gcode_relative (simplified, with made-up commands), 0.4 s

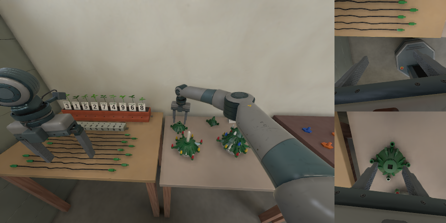R 782 -183 811, 0 0 -100, -35 -94 0, 70. L 416 302 1014, 0 0 -100, 0 -100 0, 128. Base. Camera 143 -9 1371, 81 -10 -58, -12 -99 0

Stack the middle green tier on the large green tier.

T1 G91 G1 X0.2 Y-0.4 Z-8.3
